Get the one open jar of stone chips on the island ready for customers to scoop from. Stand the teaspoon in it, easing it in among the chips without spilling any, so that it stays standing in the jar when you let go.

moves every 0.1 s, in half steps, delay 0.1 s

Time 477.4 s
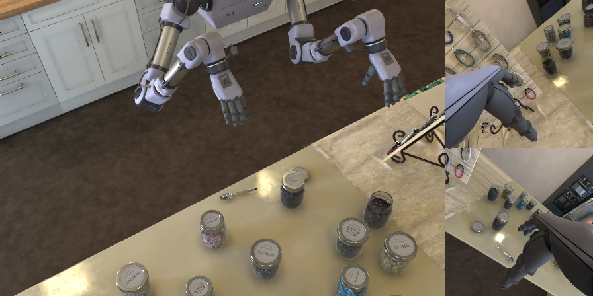C548 R493762520500600500551499414096t515488623i526605624m505606625r484606622l460602603e421768547 L609759529500600500449500586096t515512623i526395624m505394625r484394622l460398603e558764594

hold
Lm500502500
Lm500519499r501511501l500502501
Lm500544485r504542494l505524507
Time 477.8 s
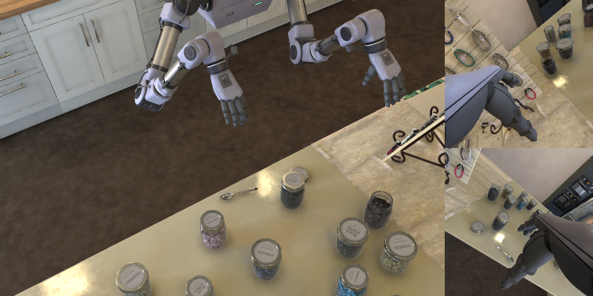C548 R493762520500600500551499414096t515488623i526605624m505606625r484606622l460602603e421768547 L609759529500600500449500586096t515512623i526395624m505395625r484394622l460398603e558764594

Lm500556462r505563467l511553495
Li500501500m500543456r504552447l512561467
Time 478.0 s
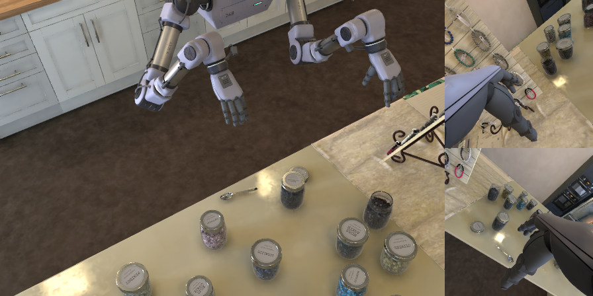C548 R493762520500600500551500414096t515488623i526605624m505606625r484606622l460602603e421768547 L609759529500600500449500586087t515512623i526395624m505426618r486421621l463411608e558764594

Lm500519467r501524456l508540453
Lr500505478l502512464
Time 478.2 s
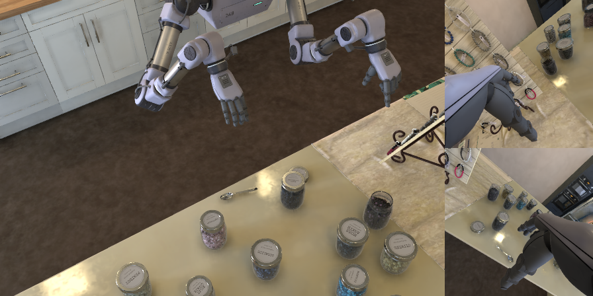C548 R493762520500600500551500414096t515488623i526605624m505606625r484606622l460602603e421768547 L609759529500600500449500586072t515512623i526396625m505455586r489460582l473459588e558764594

Li500499500m500501494r500501493l499499484
Li500501501m500500496r500500495l500499494
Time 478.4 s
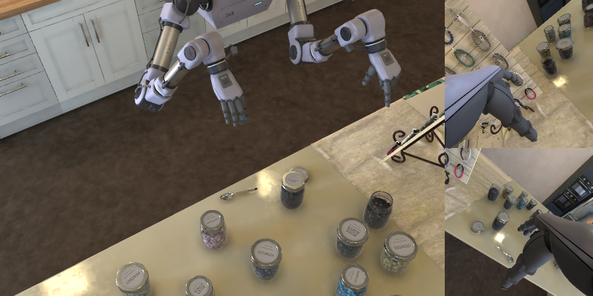C548 R493762520500600500551500414096t515488623i526605624m505606625r484606622l460602603e421768547 L609759529500600500449500586071t515512623i526396625m505456578r489460571l473463564e558764594

L505490504496498501500t500497501i499508501
L515474513489494501500t500493501i499512501
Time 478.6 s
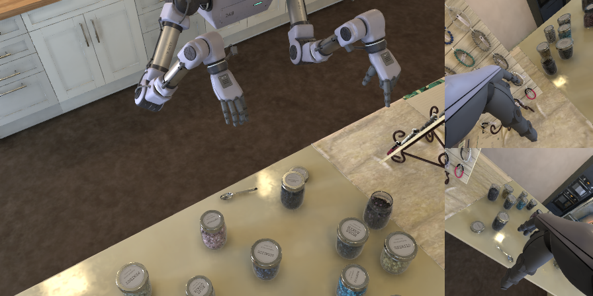C548 R493762520500600500551500414096t515488623i526605624m505606625r484606622l460602603e421768547 L609759529500600500449500586071t515512623i526396625m505456576r489460568l473462561e558764594

L528456525481490500500t500490501i499513500r500500499l500500499
L537446536475488501500t500489501i499511496
